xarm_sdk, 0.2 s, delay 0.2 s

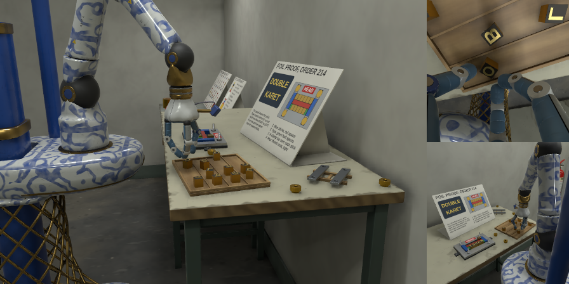R 346 -180 56, 0 0 -100, -69 -72 0, 21, tips 0 -38 146, 7 4 147, -8 4 147. Base. Camera 291 -1189 359, 13 96 -26, 99 -14 -2
arm.set_servo_cartesian([346.1, -180.1, 55.7, -179.9, 0.1, -43.7])
arm.set_gripper_position(123)
arm.move_thumb(0.0, -37.9, 146.5)
arm.move_index(7.4, 4.4, 146.6)
arm.move_middle(-7.6, 3.7, 146.5)
base.move(0.0, 0.0, 0.0)

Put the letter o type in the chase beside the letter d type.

arm.set_servo_cartesian([347.1, -178.9, 37.4, -180.0, 0.6, -47.0])
arm.set_gripper_position(116)
arm.move_thumb(0.0, -38.2, 146.7)
arm.move_index(7.2, 3.7, 145.6)
arm.move_middle(-6.4, 3.3, 146.0)
base.move(-0.1, 0.1, 0.0)
